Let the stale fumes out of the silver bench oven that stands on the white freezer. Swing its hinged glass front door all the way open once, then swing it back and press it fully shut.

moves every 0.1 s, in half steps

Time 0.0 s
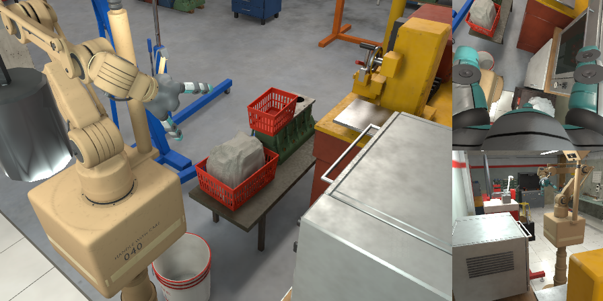C539 R465626458549567555566512426133t500420620i570540620m430540620e360588506

R495500498
R511498503497500504500t500504500i497498500m503498500
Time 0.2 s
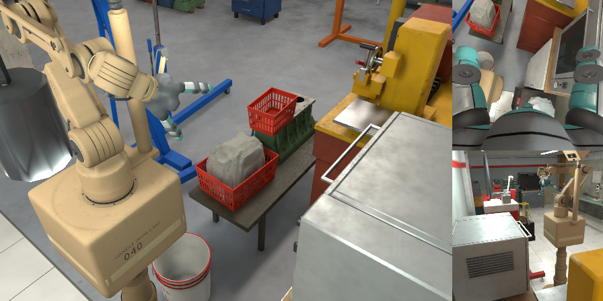C539 R466626459549568554565512425133t500420620i569540620m431540620e361588506

R536494508492500511500t500507500i494496500m506496500
R563488512487498518500t500510500i492495500m508495500
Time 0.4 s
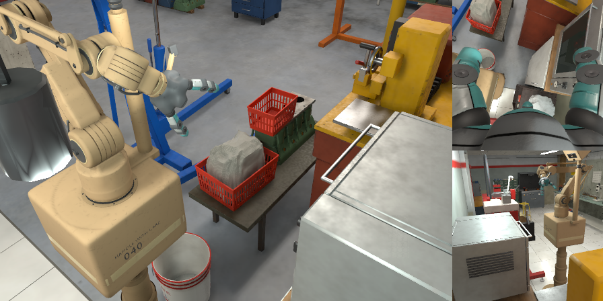C539 R471625460545572552565513425129t500425620i565537620m435537620e359586501

R583482515483498523500t500510499i491495499m509495499
R595480522479498525500t500511499i491495499m509495499
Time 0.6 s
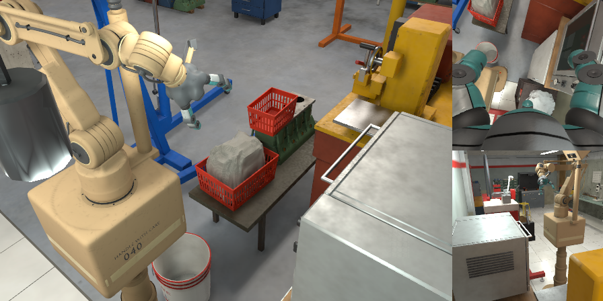C539 R481623462538580547565514425116t500432620i559534620m441534620e361582490

R600478526476500522500t500511500i491495500m509495500
R601478528472500520500t500511500i491495500m509495500
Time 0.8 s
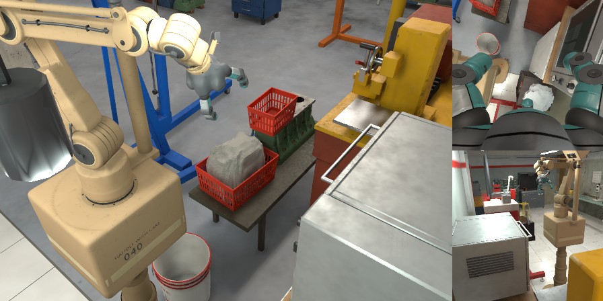C539 R492621465531587539564512424104t500438620i554531620m446531620e367577479

R600478526471500518500t500511500i490494500m510494500
R599480524471500513500t500511500i490494500m510494500
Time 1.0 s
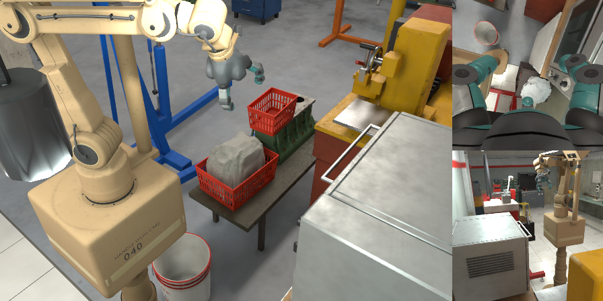C539 R503619468525592530563508423091t500445620i549528620m451528620e377573472

R601480523471500509500t500501500i499500500m501500500
R599480524470498507500t500507499i491495499m509495499
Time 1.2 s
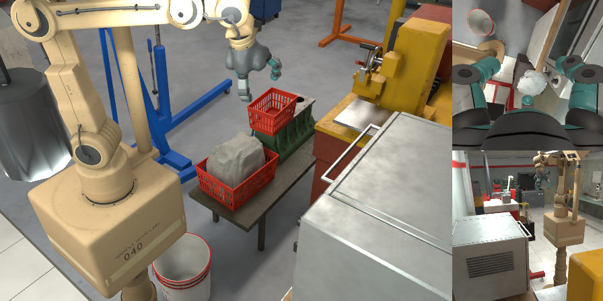C539 R514617470521596519563502423086t500447620i546527620m454527620e388571469

R597478525468498504500t500502500i499499500m501499500
R598480527469498501500t500504500i496498500m504498500
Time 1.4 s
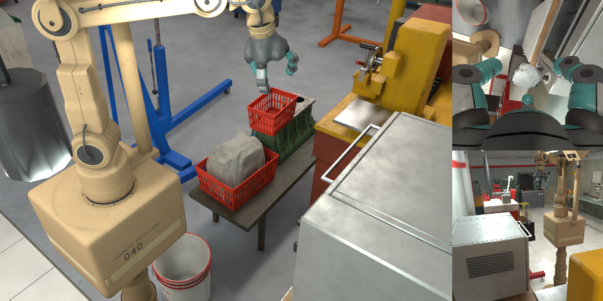C539 R525614473520598508564493424079t500450619i543525620m457525620e400571467

R598480527469498496500t500507499i491495498m509495498
R599480524468496495500t500515496i481489494m519489494
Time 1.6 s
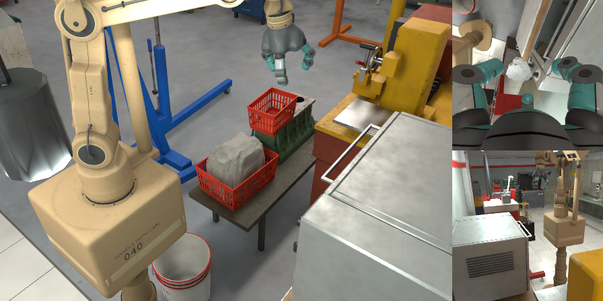C539 R536612476521598497565484425070t500454619i539523619m461523619e411572468

R598480522468496492500t500502500i498499500m502499500
R596482523470494486500t500495501i506503501m494503501
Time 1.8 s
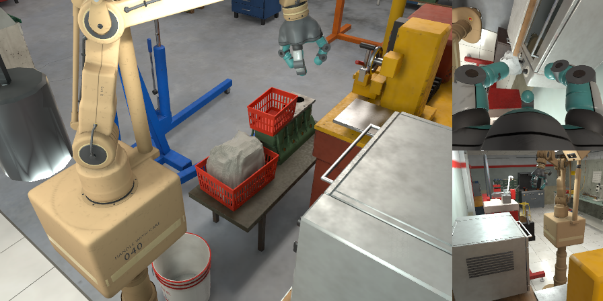C539 R547610479523596487565474429059t500458618i534520618m466520618e422574470

R596482523471494484500t500492502
R596480523470492482500i506503501m494503501
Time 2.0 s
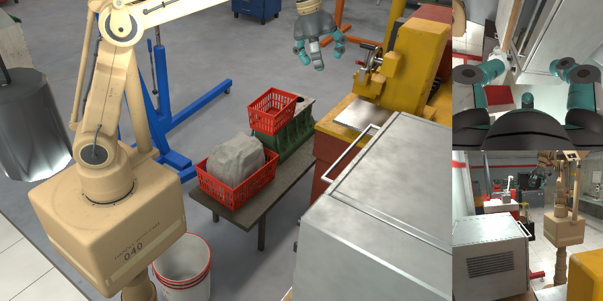C539 R557608482529593477565463434072t500453619i540523619m460523619e431577473

R598480522472492481500
R591482522475492479500
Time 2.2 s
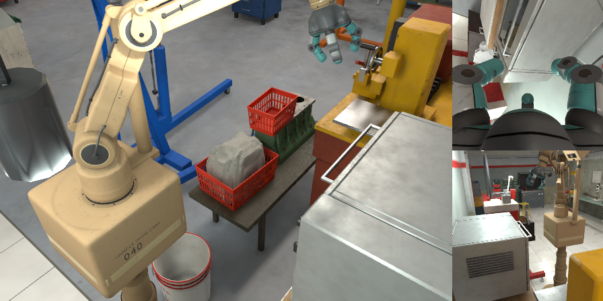C539 R568606484536588470565453440074t500452619i541524619m459524619e441582477

R577486518480490479500
R557488513484492483500
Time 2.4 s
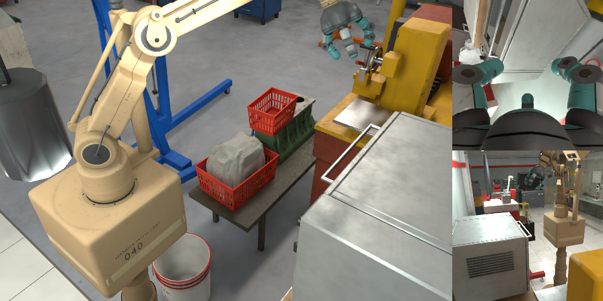C539 R576604487543583465563445446075t500452619i541524619m459524619e448587479

R539490509489494488500
R522494504493496490500
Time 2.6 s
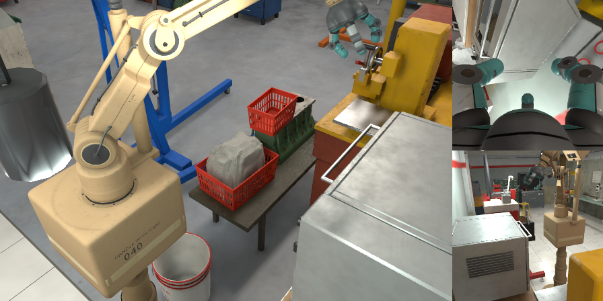C539 R580603488546581463562441449075t500452619i541524619m459524619e452590481

R507498501
hold
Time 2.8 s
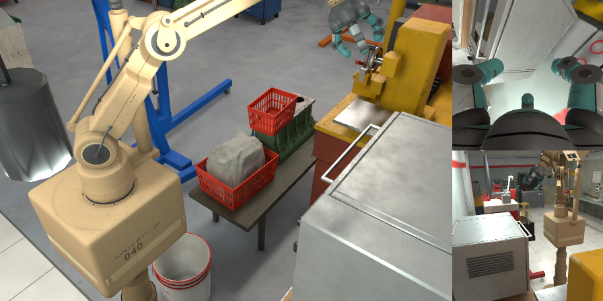C539 R582603488548580463561439449075t500452619i541524619m459524619e453591481

hold
hold
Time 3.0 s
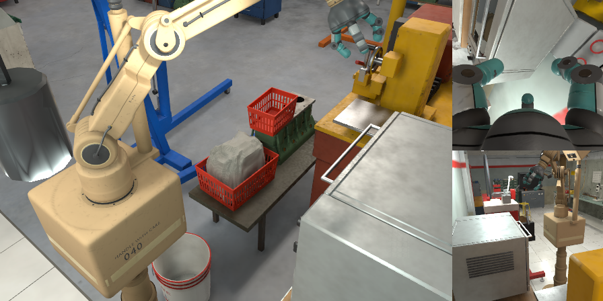C539 R581603488548580463561439449075t500452619i541524619m459524619e453591481

hold
R495502498
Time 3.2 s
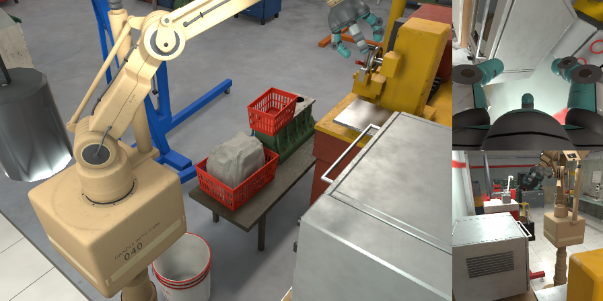C539 R581603488548580463561439449075t500452619i541524619m459524619e452591481

R490500498
R489500497
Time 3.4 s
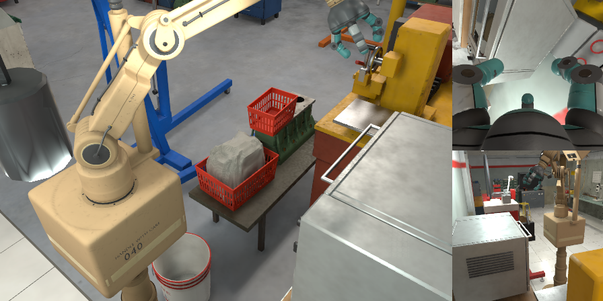C539 R581603487548580463561439449075t500452619i541524619m459524619e452590481

hold
hold
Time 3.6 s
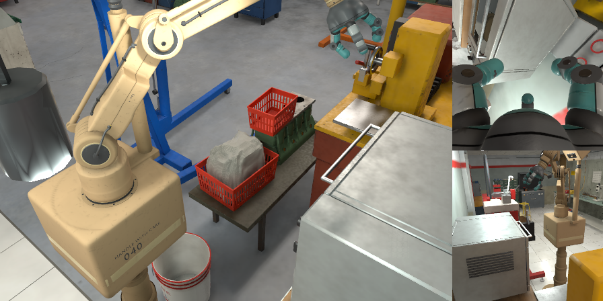C539 R581603487548579463561439449075t500452619i541524619m459524619e451590481

hold
R496502500
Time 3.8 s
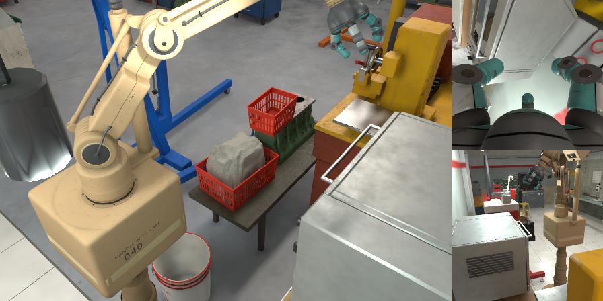C539 R581603487548580463561439449075t500452619i541524619m459524619e452590481

R494508501e524528507
R493516499e524538507
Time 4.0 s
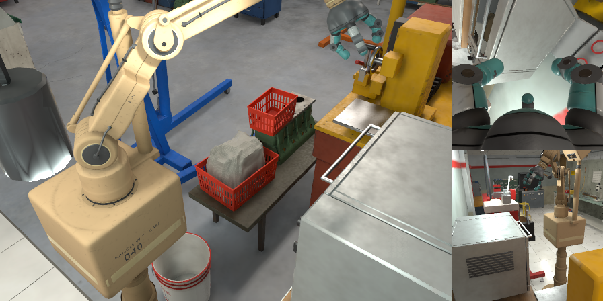C539 R581605487548580463561439449075t500452619i541524619m459524619e451590481

R495526498e524550507
R496536500e524558507
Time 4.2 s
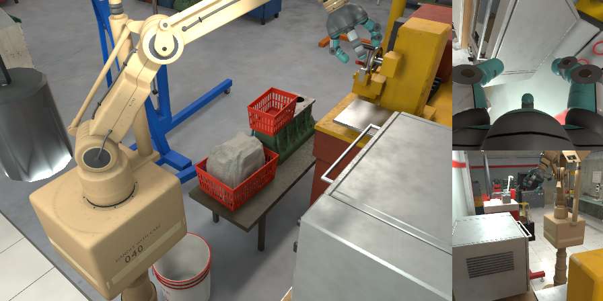C539 R581608487548580463561439449075t500452619i541524619m459524619e451593481

R496544500e522560507
R496552500e517556507
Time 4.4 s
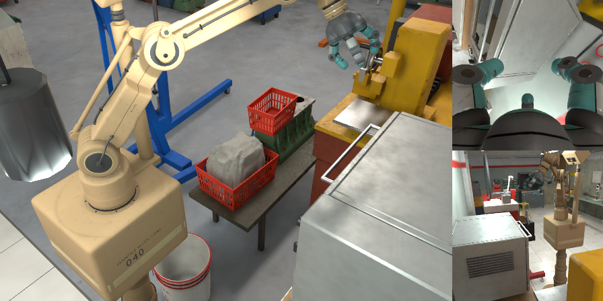C539 R581613487548580463561439449075t500452619i541524619m459524619e451597481

R495550498e516554505
R493542499e519556506
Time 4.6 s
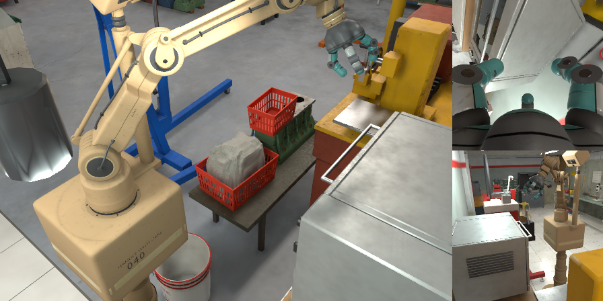C539 R581618487548579463561439449075t500452619i541524619m459524619e451601481

R495540498e522558507
R496538500e524560507
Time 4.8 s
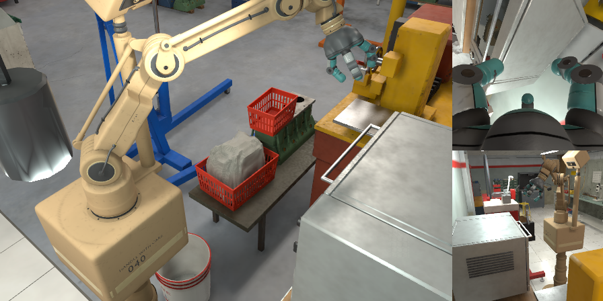C539 R581622487548579463561439449075t500452619i541524619m459524619e451605481

R496536500e524560507
R494540501e522558507
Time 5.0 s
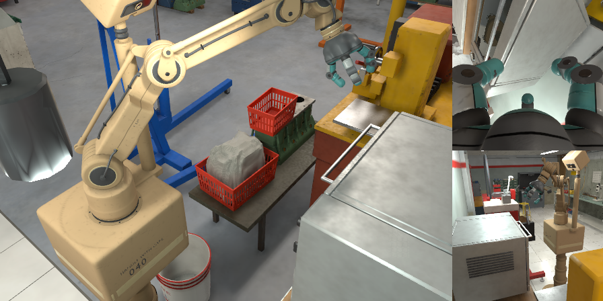C539 R581626487548580463561439449075t500452619i541524619m459524619e451610481

R493540499e522558507
R495538498e522560507
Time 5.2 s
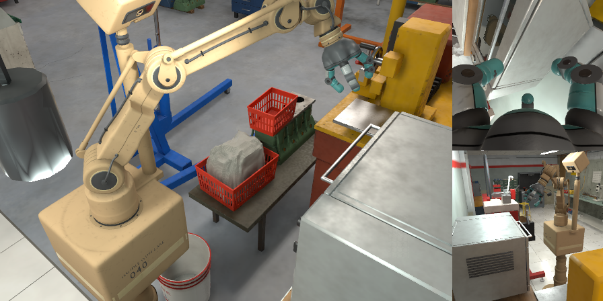C539 R581631487548579463561439449075t500452619i541524619m459524619e451614481

R495542498e522558507
R496542500e522560507
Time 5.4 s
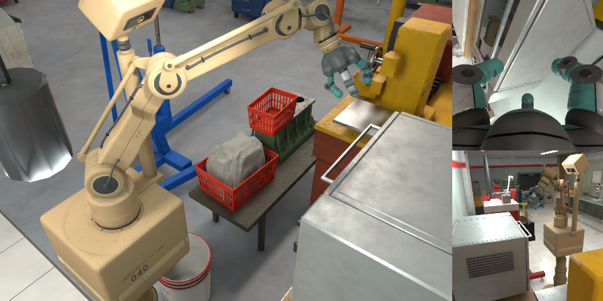C539 R581635487548580463561439449075t500452619i541524619m459524619e451618481

R496542500e522560507
R496540500e522560507
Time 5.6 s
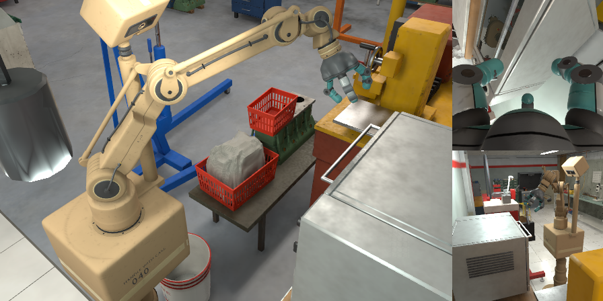C539 R581640487548580463561439449075t500452619i541524619m459524619e451623481

R495540498e522558507
R495540498e522558507
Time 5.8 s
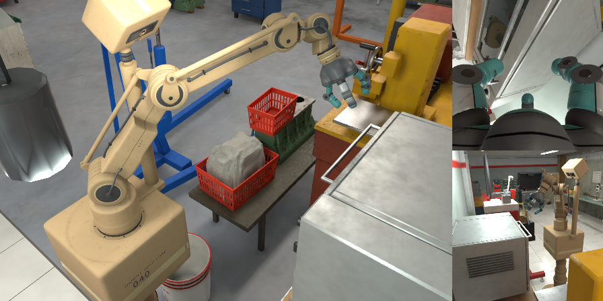C539 R581644487548580463561439449075t500452619i541524619m459524619e451627481

R495538498e522558507
R496540500e522558507
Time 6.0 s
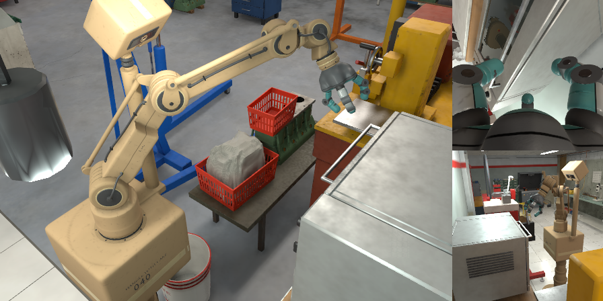C539 R581648487548580463561439449075t500452619i541524619m459524619e451631481

R496540500e522558507
R496542500e519558506
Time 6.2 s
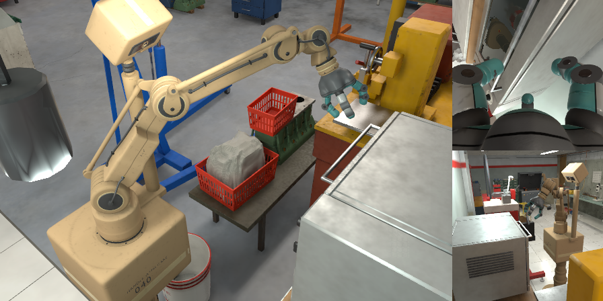C539 R581652487548580463561439449075t500452619i541524619m459524619e451636481

R495540498e519558506
R495540498e519558506
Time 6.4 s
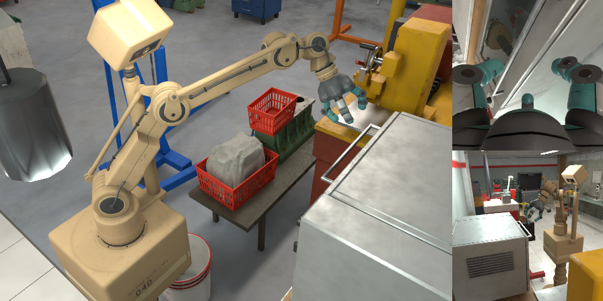C539 R581657487548579463561439449075t500452619i541524619m459524619e451640481

R495538498e522558507
R496538500e522558507
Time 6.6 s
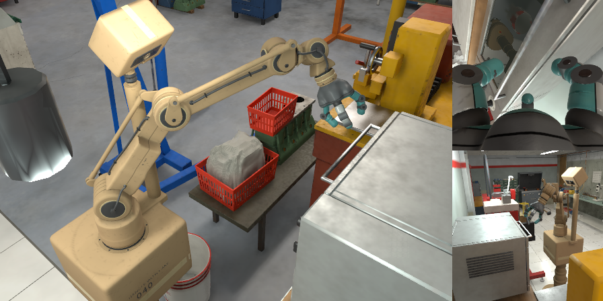C539 R581661487548580463561439449075t500452619i541524619m459524619e451644481

R496534500e523560508
R494526501e527560508
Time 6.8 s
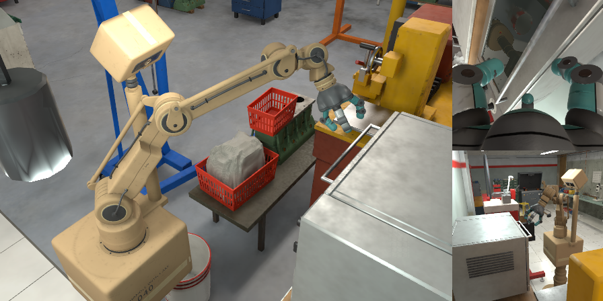C539 R581664487548580463561439449075t500452619i541524619m459524619e452649481

R494516501e524546507
Re522528507
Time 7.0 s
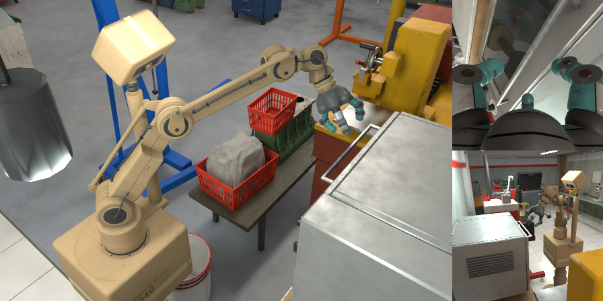C539 R581665488548580463561439449075t500452619i541524619m459524619e452653481

R495502498
hold
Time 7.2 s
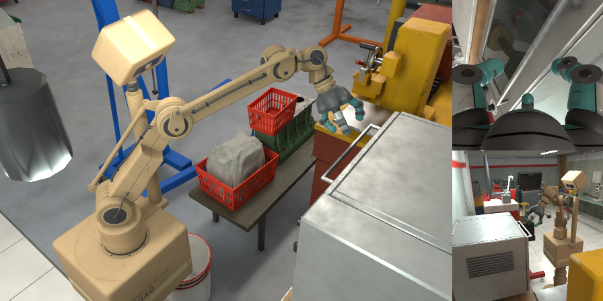C539 R581665487548580463561439449075t500452619i541524619m459524619e452653481

hold
hold
R511526487t500502500i498499500m502499500
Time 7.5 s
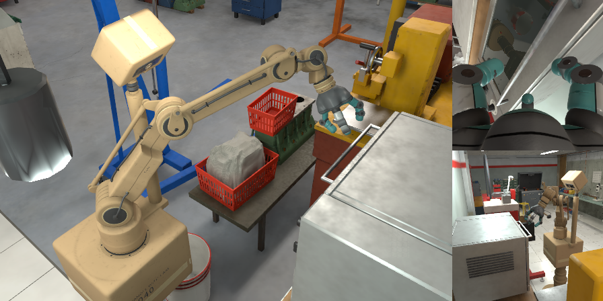C539 R581665487548580463561439449075t500452619i541524619m459524619e452652481

R524550476t500505500i495497500m505497500
R527554474t500509500i493496500m507496500
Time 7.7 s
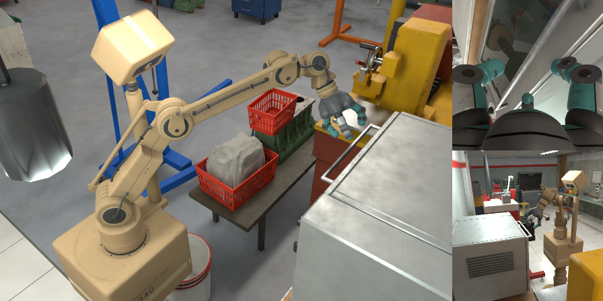C539 R583671485548579463561439449071t500454619i540523619m460523619e453653480

R520542478t500511500i491495500m509495500
R514530484t500511500i490494500m510494500
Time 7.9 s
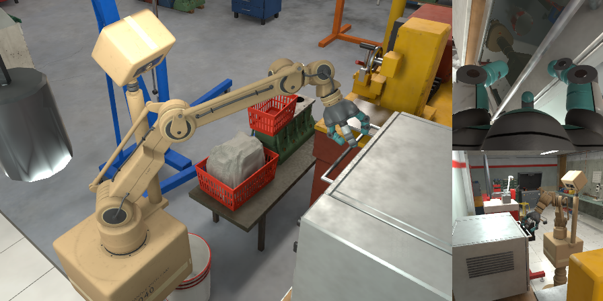C539 R587675483548579463561439449060t500460620i536521620m464521619e454654480

R510524488t500511500i490494500m510494500
R509522491t500511500i490494500m510494500
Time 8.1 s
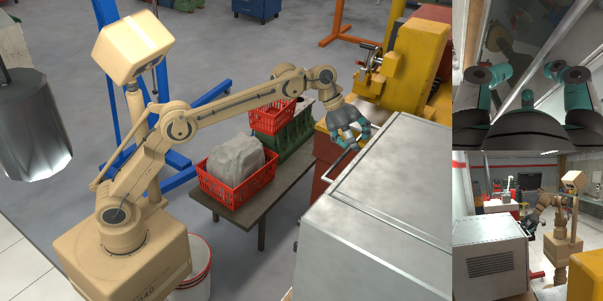C539 R588678481548579463561439449048t500467620i530517620m470517620e455655479

R505518493t500512500i489494500m511494500
R501512493t500512500i489493502m511494502
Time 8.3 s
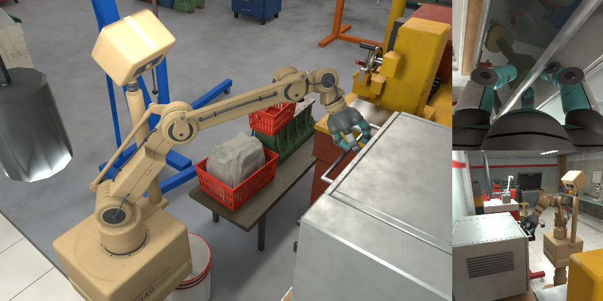C539 R589680481548580463561439449035t500473620i525514620m475514620e456655479

R499510494t500508500i489494502m511494502
R502508495t500507497i490494495m510494495
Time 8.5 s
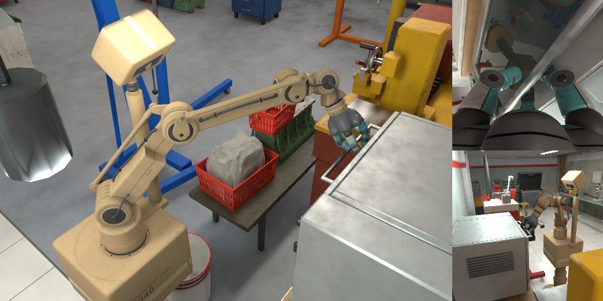C539 R590681480548579463561439449023t500480620i520511623m480512623e456655479

R502508495t500502500i497498499m503498499
R500508496t500502500i496498500m504498500
